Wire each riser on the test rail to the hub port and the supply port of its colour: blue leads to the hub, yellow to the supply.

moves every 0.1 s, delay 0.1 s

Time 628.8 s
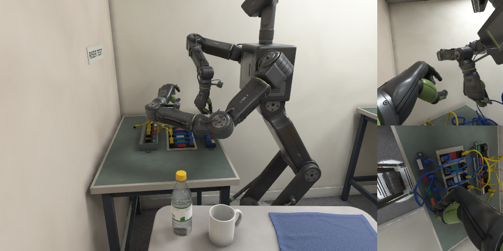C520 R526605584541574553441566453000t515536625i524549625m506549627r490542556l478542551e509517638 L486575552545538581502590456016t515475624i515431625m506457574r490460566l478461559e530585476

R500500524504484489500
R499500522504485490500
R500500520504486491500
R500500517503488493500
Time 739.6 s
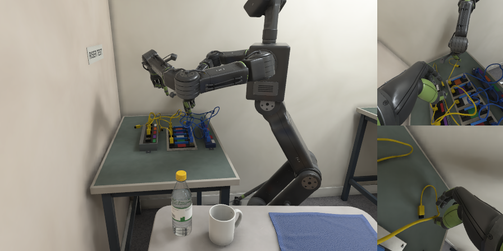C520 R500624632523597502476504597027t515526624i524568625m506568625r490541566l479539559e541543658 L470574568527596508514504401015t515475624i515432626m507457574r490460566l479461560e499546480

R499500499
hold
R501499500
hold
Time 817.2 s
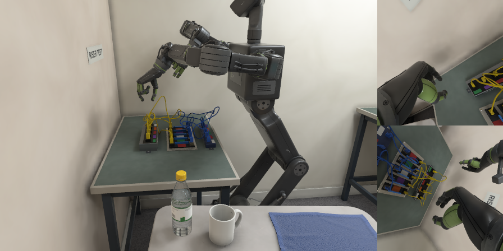C520 R485552583454569557459540418028t515525625i524568626m506569626r490540566l479539560e501499649 L454569518499600501599501513016t515475624i515431625m506457574r490460566l478461560e521522456

L501499500
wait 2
R497497502500501500500 L505497505500504500500t500496500i499504500
R490495503500502501500 L510495509501509500500
R481493505499504502500 L513493512501512500500t500499500i500501500
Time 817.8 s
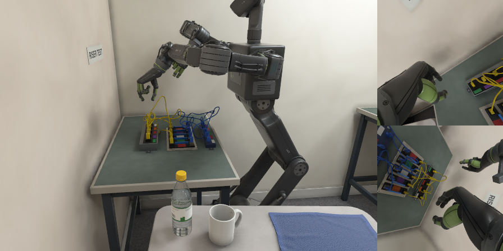C520 R484551584455569557458540419028t515525625i524568626m506569626r490540566l479539560e501500650 L455569520499600501600501508013t515473624i515433625m506457574r490460566l478461560e521522455

R473491507498506503500 L514493514501513499500t501491498i502509498m500500499r500500499l501499499
R466488509498507503500 L516493517500514499500t500501500i500501500m500500501r500499500l501500500
R461486510498507504500e502503507 L518492519500515499500t501490497i501510497m500500499r500500499l500500499e502495499
R457485510497508504500e502502505 L520491522501517500500t499503501i499497501m500500501r500500501l500501500e501495500
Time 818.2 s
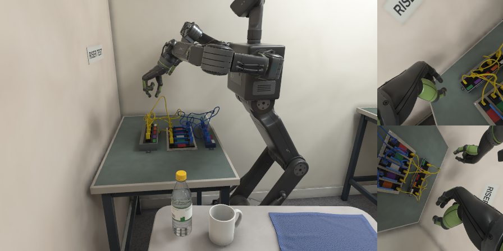C520 R471547587458568559449537422028t515525625i524568626m506569626r490540566l479539560e502502653 L461566526500600502599500489007t515469623i516438625m506457574r490460566l479461560e522521455

R457484511497508505500e500502502 L523491524501519500500t501493498i501507498m500500499r500500499l500500499e501497501
R458485511497508505500e499503501 L528492528501521499500t499505502i499495502m500500501r500500501l501500500
R459485510498507505500 L531493532501523499500i499496501
R464487509498507504500 L533495535501524499500l500500501
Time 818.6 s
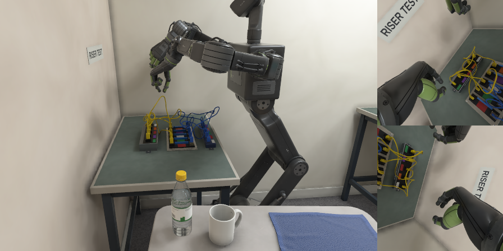C520 R452541592461568562438530427028t515525625i524568626m506569626r490540566l479539560e501502654 L471563537501600503592500460004t515467624i516439625m506457574r490460566l479461559e522520456

R470489507498506503500 L536498538501524498500
R478492505499504503500 L539503541501524499500
R487494503499502502500 L540509542501524499500e485504518
R495496502 L541514542501524499500
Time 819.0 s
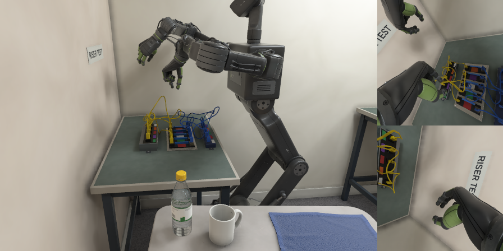C520 R440537595463568563431526432028t515525625i524568626m506569626r490540566l479539560e500503652 L486564554504600502572499430009t515471625i515436625m506457574r490460567l478461560e516521462

R499498500500500501500 L541520541501523499500
L539527538502522499500
L536532534502520499500
R502499499 L532536528501518499500
